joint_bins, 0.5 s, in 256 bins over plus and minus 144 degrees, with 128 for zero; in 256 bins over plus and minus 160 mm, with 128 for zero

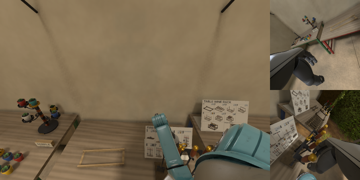R joints 0 1 30 107 -26 -115 102, 245 -449 1072, 15 12 -98, -76 -62 -19, 34, tips 15 24 124, 21 76 126, 5 69 125. L joints -63 33 12 104 48 -8 -13, 95 420 983, 0 0 -100, -100 0 0, 49, tips 15 -15 124, 21 -79 126, 4 -79 125. Torso joints 627. Base. Head -41 33. Camera 80 -58 1706, 64 -55 -54, -65 -76 0

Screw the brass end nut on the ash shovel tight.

128 128 128 128 128 128 128 94 128 129 128 128 125 128 128 129 128 128 128 128 128 128 128 128 131 128 128 128 128 128 128 128 128 128 128 128 128 128 128 128
